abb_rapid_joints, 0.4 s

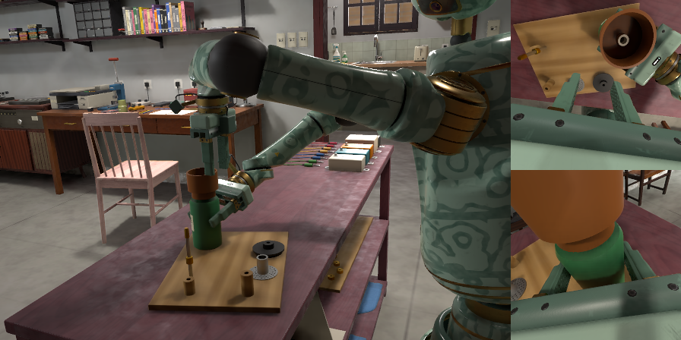R joints 94 -9 -129 45 -131 -33 -111, 618 196 85, 19 92 -34, 98 -20 -1, 69. L joints 124 38 -109 91 -106 103 -159, 554 212 222, 1 1 -100, 7 -100 -1, 46. Torso joints 239. Base. Camera -24 963 476, 52 -81 -27, -85 -52 -5
T_ROB_R: MoveAbsJ [94.4,-8.9,-129.1,44.7,-130.7,-32.8,-111.5], vmax, fine, tool0;
T_ROB_R: g_MoveTo 68.5;
T_ROB_L: MoveAbsJ [124.2,37.7,-108.7,90.8,-105.6,102.7,-158.7], vmax, fine, tool0;
T_ROB_L: g_MoveTo 46.2;
Set_torso [238.9];
Set_base [0.0,0.0,0.0];

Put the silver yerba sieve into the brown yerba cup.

T_ROB_R: MoveAbsJ [94.0,-9.1,-129.1,44.0,-130.7,-33.2,-111.2], vmax, fine, tool0;
T_ROB_R: g_MoveTo 64.0;
T_ROB_L: MoveAbsJ [122.0,50.2,-110.2,112.5,-110.0,97.7,-146.7], vmax, fine, tool0;
T_ROB_L: g_MoveTo 44.3;
Set_base [-0.1,-0.1,0.0];
